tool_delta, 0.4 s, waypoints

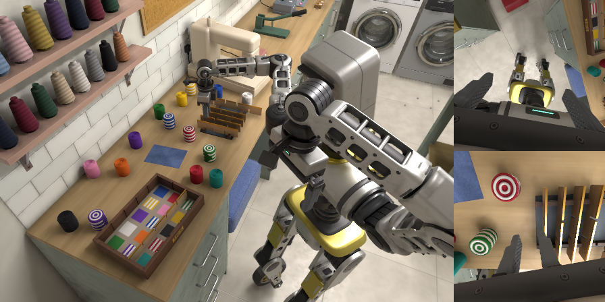R -77 850 1074, 1 100 0, 17 0 98, 26. L 134 511 411, 0 100 0, -48 0 88, 110. Base. Camera 993, 1 71 70, 100 -1 0

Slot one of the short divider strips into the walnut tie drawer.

R487574543499500521500 L500500500 B500500500
